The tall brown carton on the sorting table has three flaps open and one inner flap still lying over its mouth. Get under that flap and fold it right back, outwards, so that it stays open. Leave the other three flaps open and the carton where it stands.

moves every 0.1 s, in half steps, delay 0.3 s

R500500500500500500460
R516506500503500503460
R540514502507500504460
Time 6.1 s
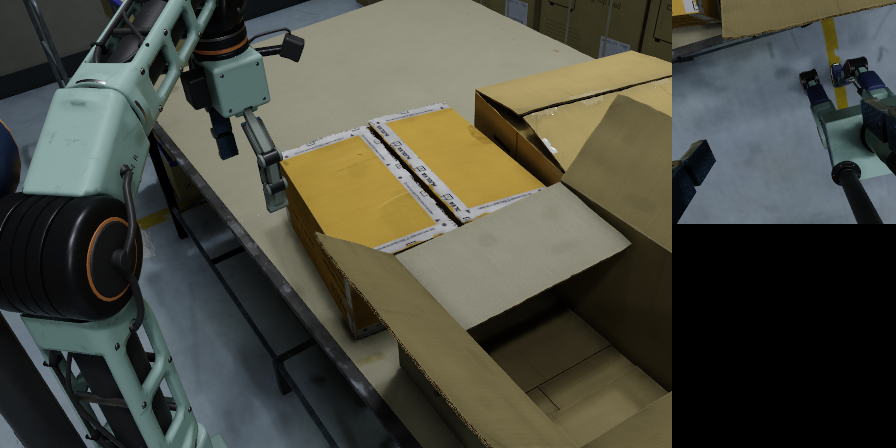C539 R459618419500600500551500414138e439575338

R569522505511500506460
R589530505514502509460
R599534506517502511460
R603534504518500510460
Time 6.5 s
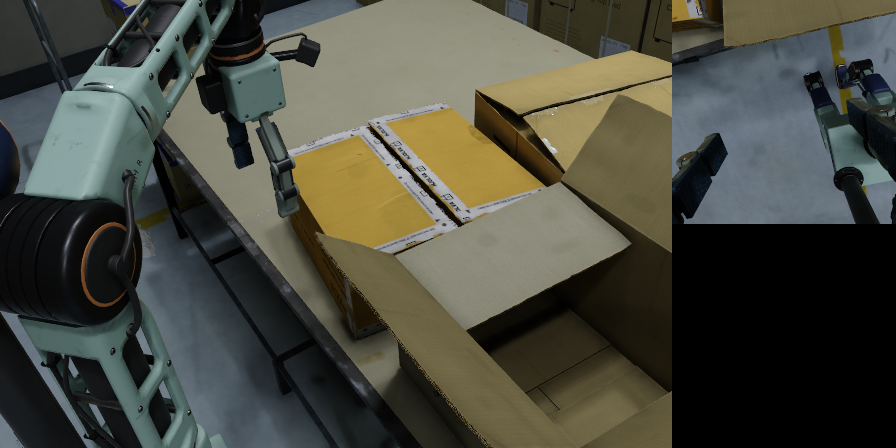C539 R465620420498600504551504414112e439575337

R604534505519500508460
R601536506518502510460
R603540507518502510460
R600540507518502507467
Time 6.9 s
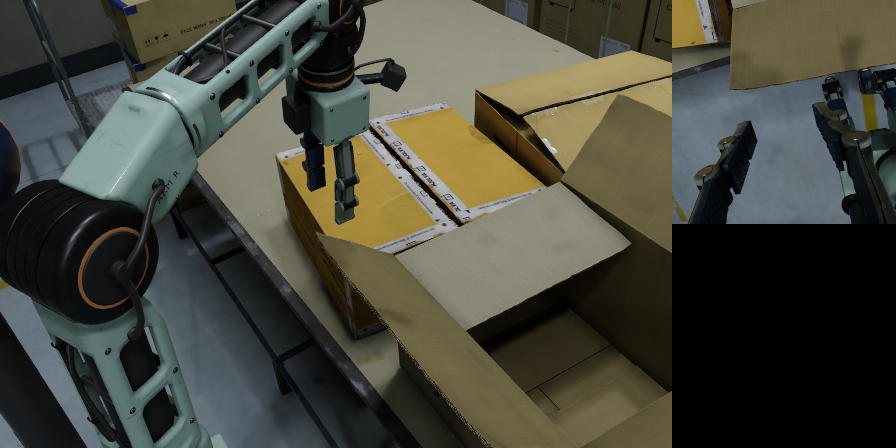C539 R486627420490598516550519415054e441575339

R597546505518502507500
R593552504516502508500
R590562504516502508500
R586570506515502507500
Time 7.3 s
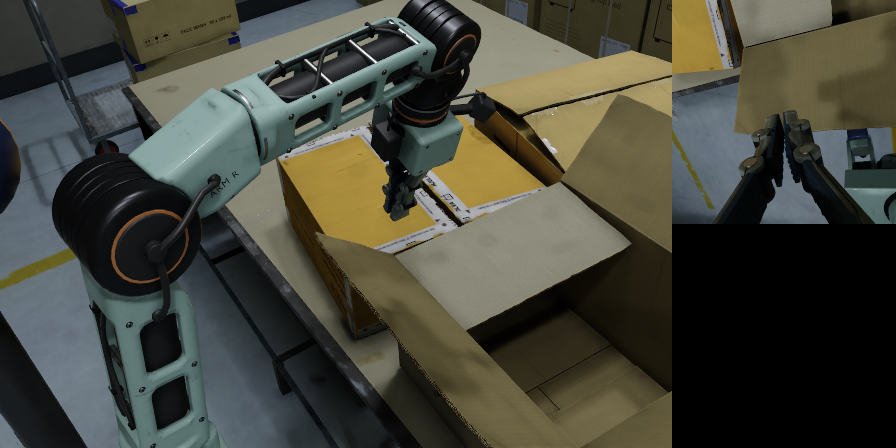C539 R508636422483594529547533418000e449576347

R580574503515502507500
R576576505513500506500
R576578505513502506500
R576578505513502506500
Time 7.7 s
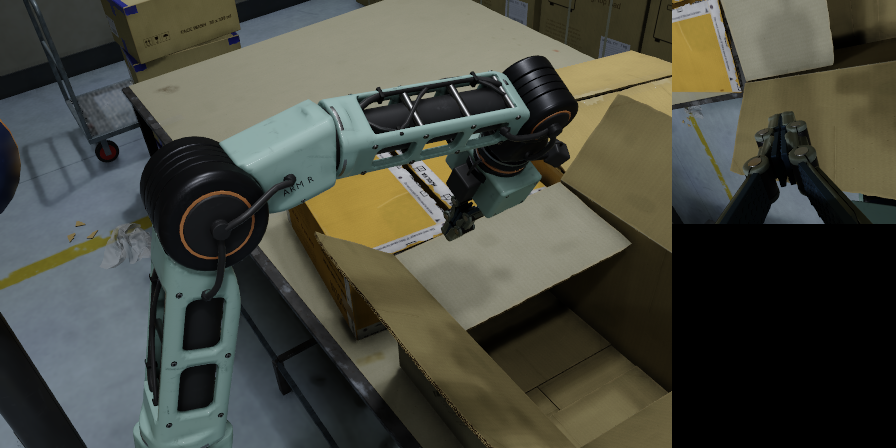C539 R527650422477589540543546422000e462580357

R574578504513502506500
R573578503513502506500
R574578504515502507500e583564519
R574576504515502507500
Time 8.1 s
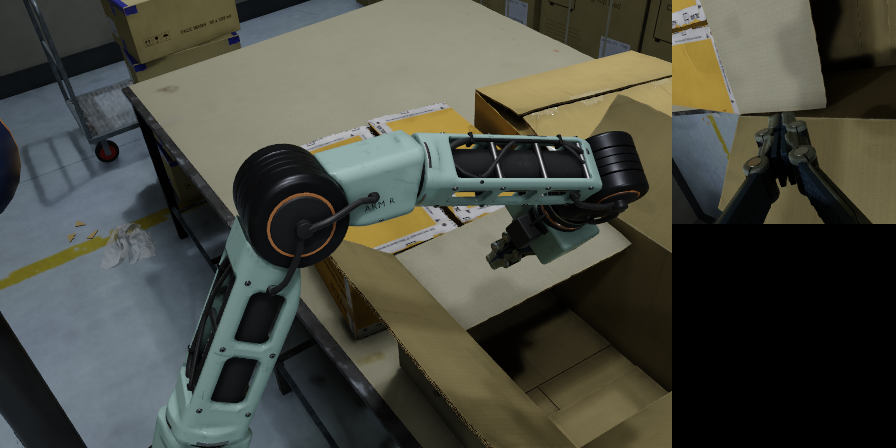C539 R544667423473583548541555427000e478588365

R573576506513502506500
R569570505513502506500
R559560504512502505500
R544546503507502504500
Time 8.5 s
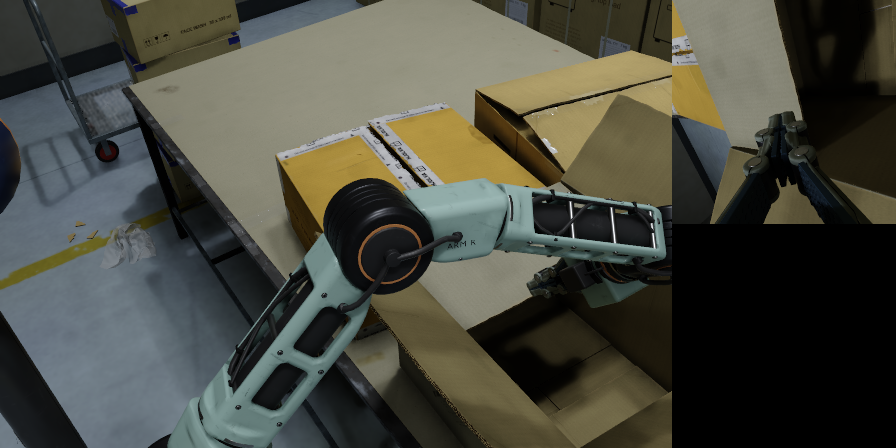C539 R560684424469576556537564433000e497603369

R526526503504502501500
R510510500
hold
hold
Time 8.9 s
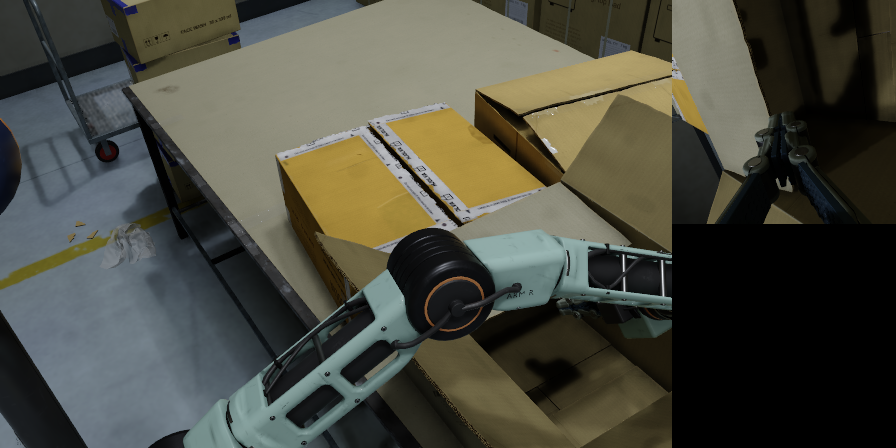C539 R572696424466571561534570437000e512619367

R499502504
R490520518
R482540534
R476554545
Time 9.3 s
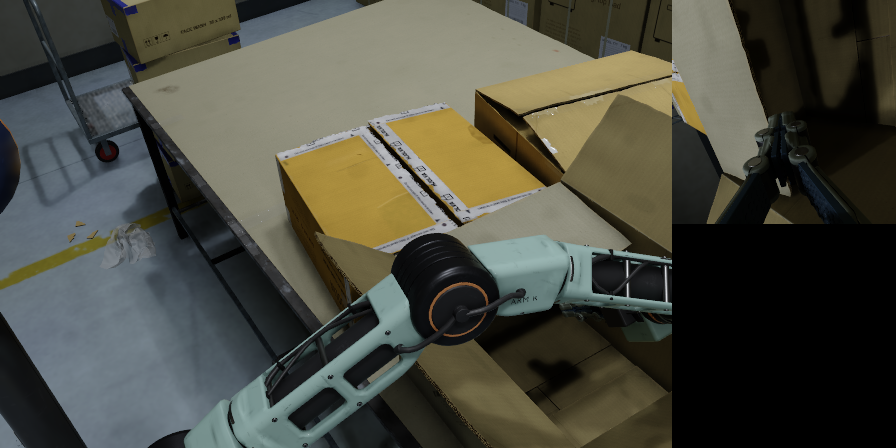C539 R572697424466571562534570438000e513621367

R475558547
R476556545
R475556547
R477554543
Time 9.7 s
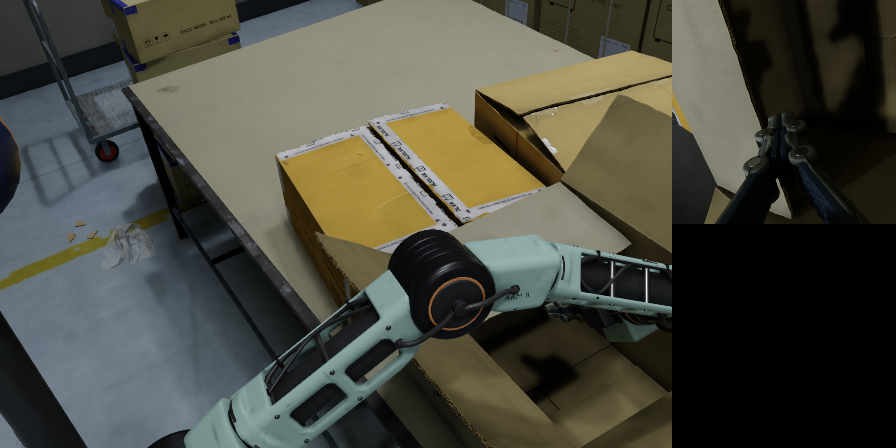C539 R569706432466571562534570438000e513623370

R477552541e497522529
R478550539e497522529
R480540538e497518523
R485512531e493504515
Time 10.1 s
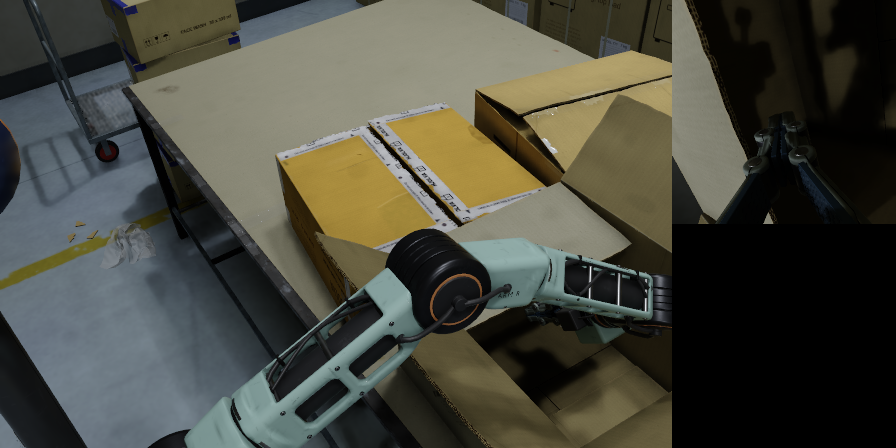C539 R564718441466571562534570438000e512627376

R487480523e488486508
R494452511e486472501
R496436505e484466497
R496430505500500500500e483464496
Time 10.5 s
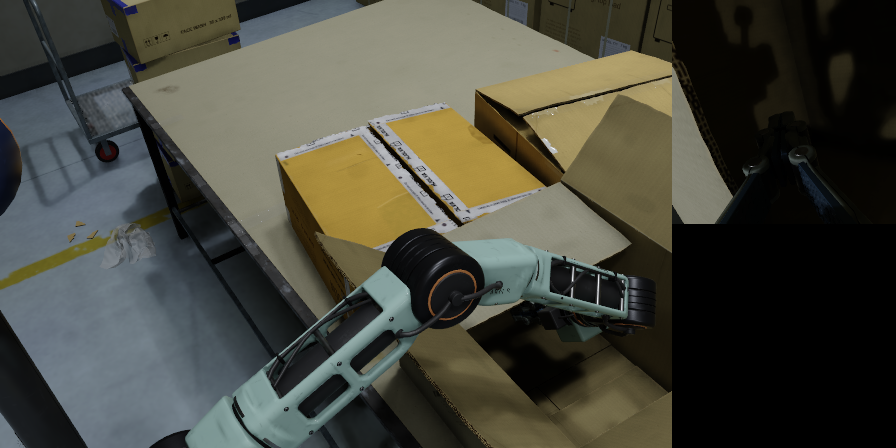C539 R560723449466571562534571438000e511630381

R496426505
R497422503
R499420502
R497416503
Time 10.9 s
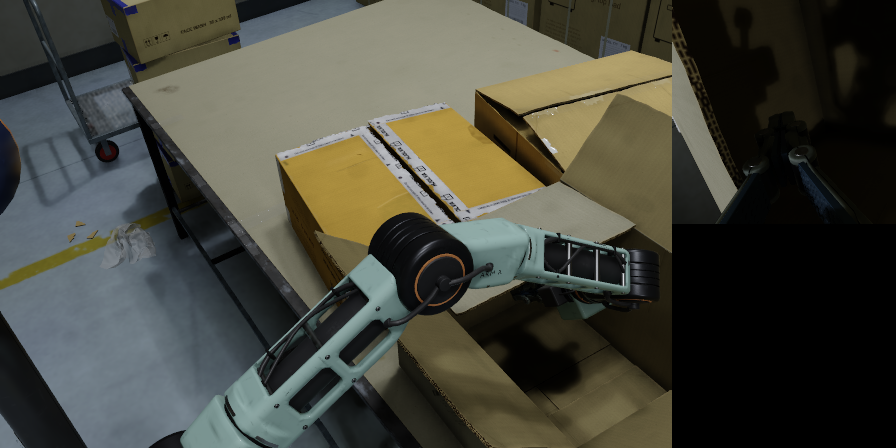C539 R559710450467571563534571438000e508623380

R495414509501500498500
R489410520504500493500
R482412529505498491500
R474412541505498488500
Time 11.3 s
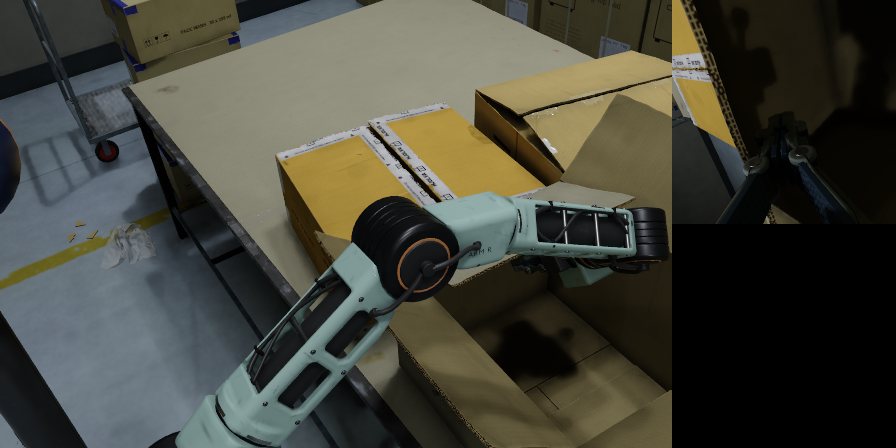C539 R559692451467571563534571438000e504616378

R468420551501500486500e450462513
R464428563498502483500e444466521
R458438574496502483500e447472524
R454450578496502483500e448478525
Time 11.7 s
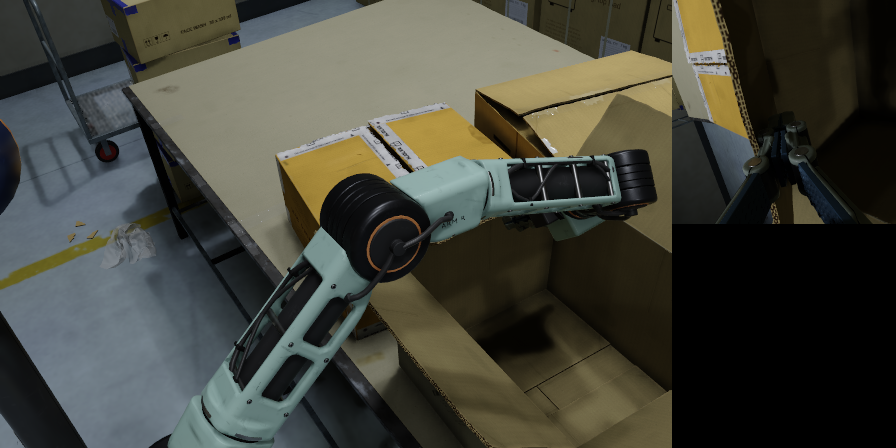C539 R555673458472571564540570440000e497607377

R451464582496502483500
R449478588494502482500
R449492590494504482500
R449508588495504481500
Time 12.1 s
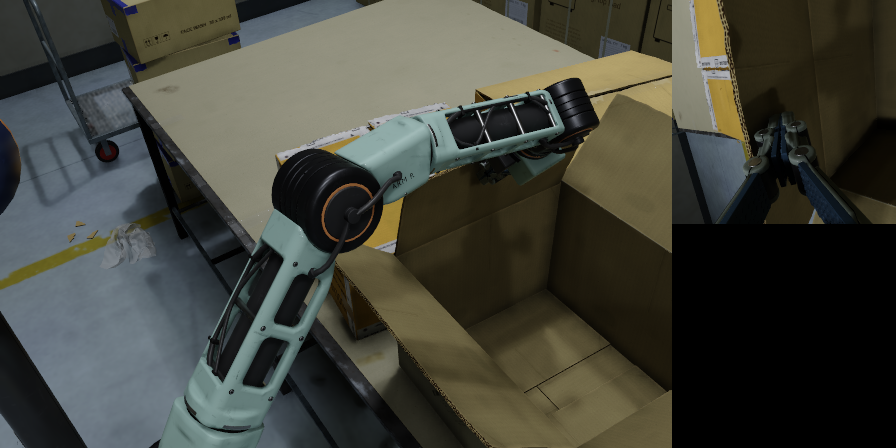C539 R545661474483576562547562437000e485601382

R450520586497504482500
R452536584496504483500
R455550580494504485500
R461560569492506488500
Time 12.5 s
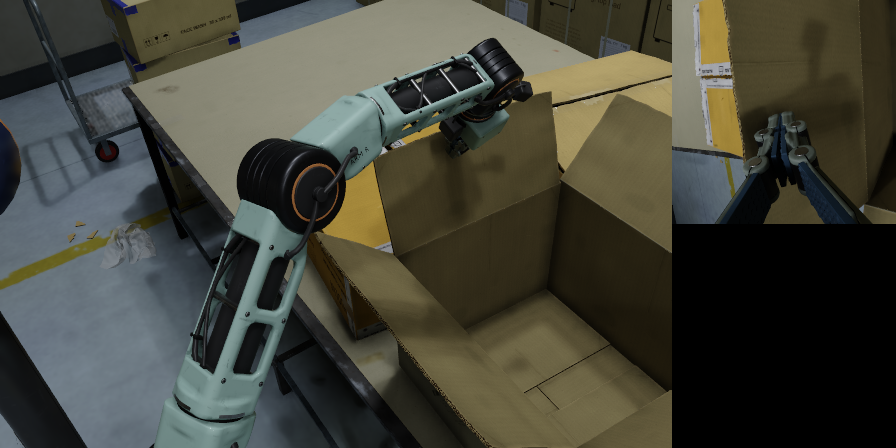C539 R534660493495581559554552433000e475601390

R467566559492506491500
R472572550492504494500
R478572539491504495500
R484562529493504496500e485542537
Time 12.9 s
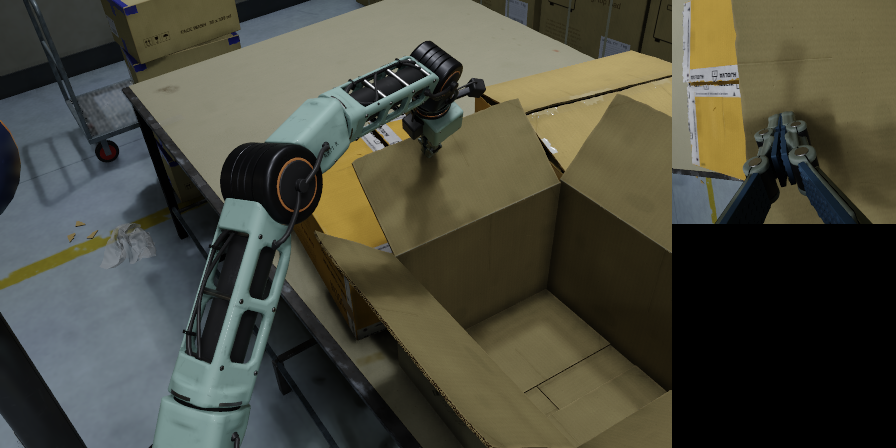C539 R525671509505584554556542429000e468607401

R489550520495502496500
R495528509
R499510502
R501500498500500500500
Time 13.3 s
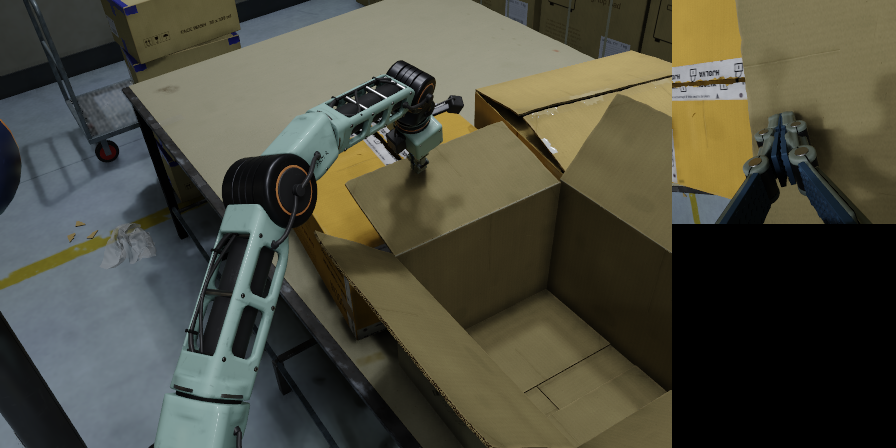C539 R521685517509587548555536425000e465617410

hold
R500500500
R500498497500500500540
R497482487500500500540
R496464476500500500540
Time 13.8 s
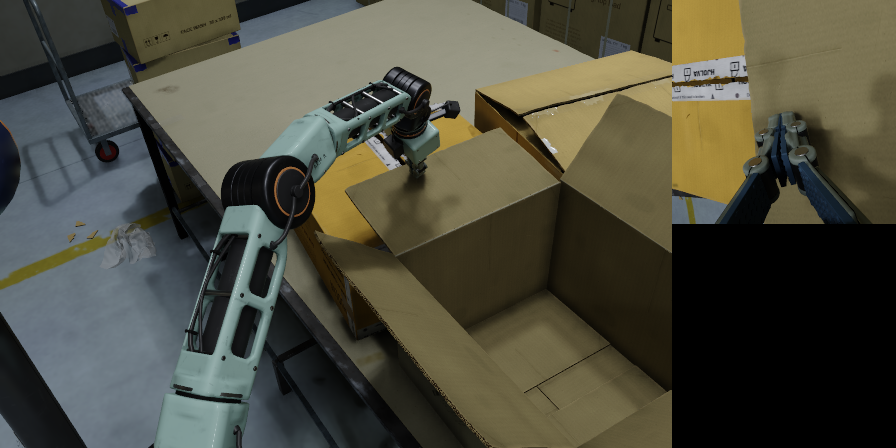C539 R520687518510587548556535425000e464619412

R495444462500500500540
R492432452500500500540
R492424447500500500540
R490422446497500500540
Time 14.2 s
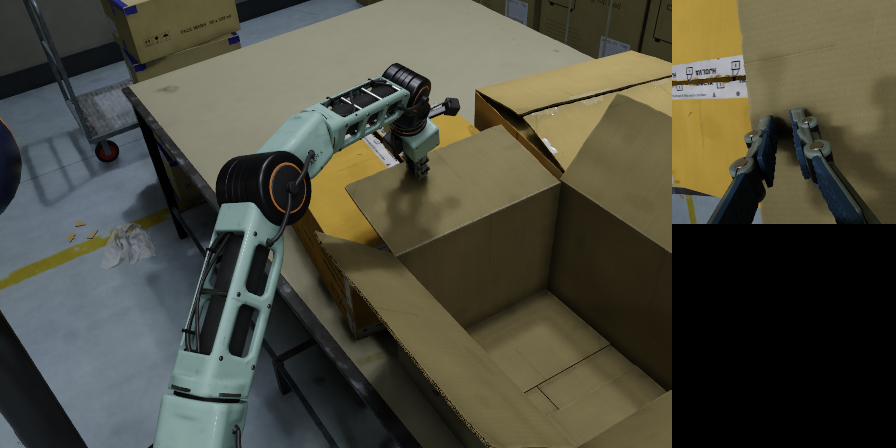C539 R520684515510587548555535425024e463615409

R489424447497500500540
R491426448499500502540
R493428448499500502540
R495434452498500499529
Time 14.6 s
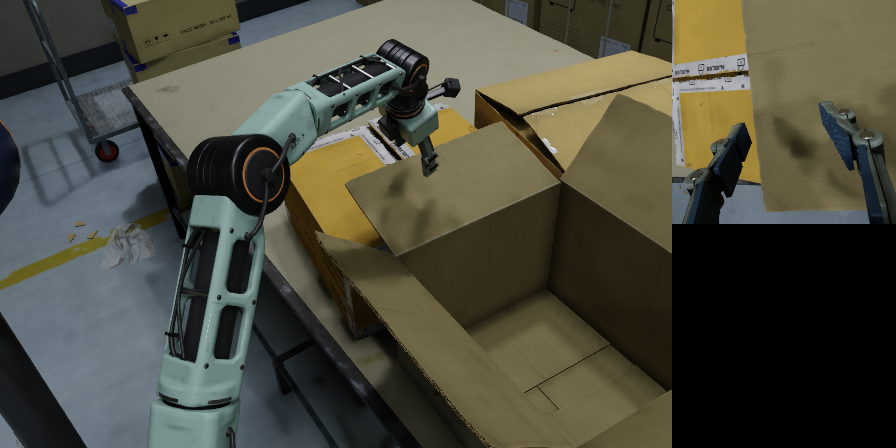C539 R518668504510587549555536425081e459602400

R494450467
R493464476
R499482489
hold
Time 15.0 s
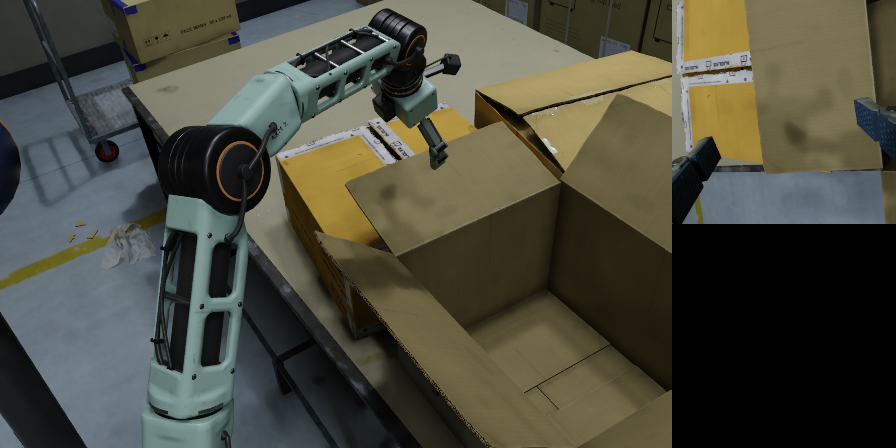C539 R517652493511587549555536424137e455593390

R500500500
hold
hold
hold
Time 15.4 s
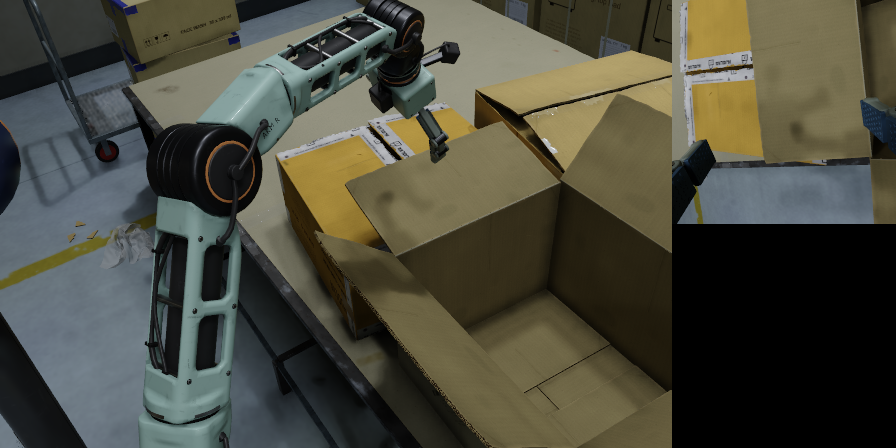C539 R516647490511587548555535424138e455591387

hold
hold
hold
hold
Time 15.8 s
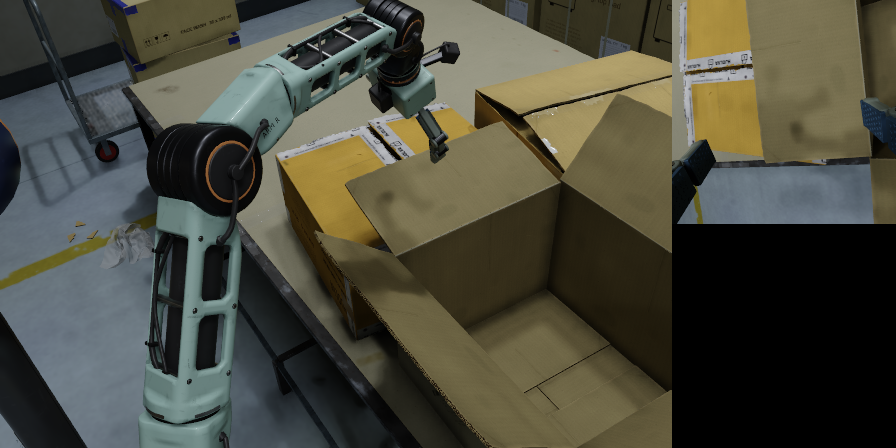C539 R516647490511587548555535424138e455591387

hold
hold
hold
hold
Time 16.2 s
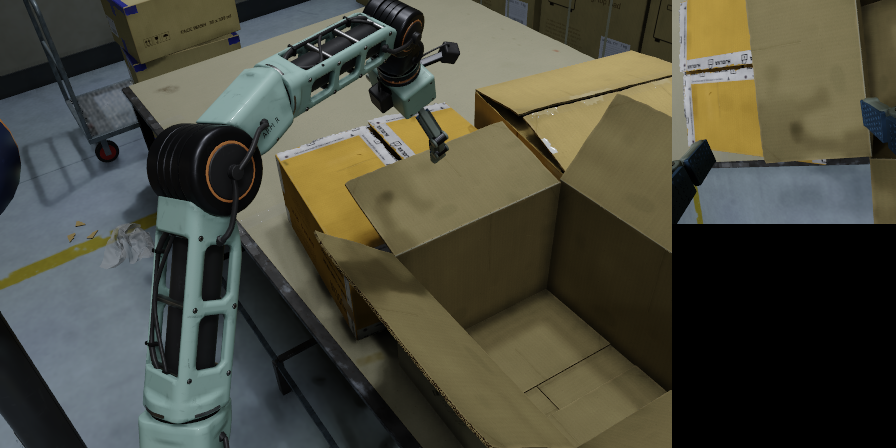C539 R516647490511587548555535424138e455591387

done
